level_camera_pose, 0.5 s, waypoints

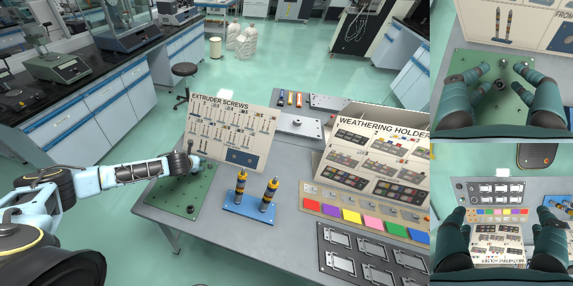R 502 255 72, 0 100 0, -95 0 32, 112, tips 19 -66 131, 19 66 131, -19 66 131, -19 -66 131. L -90 617 477, 13 77 63, 98 0 -21, 37, tips 19 27 131, 19 -26 131, -19 -26 131, -19 26 131. Base. Head 19 46. Camera 688, 0 72 69, 100 0 0
R625564268500600500405500532112t500500500i500500500m500500500r500500500 L478654369513577563598500479037t500500500i500500500m500500500r500500500 B500500500 E500500

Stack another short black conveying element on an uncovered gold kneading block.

L477664370513577563598500480036
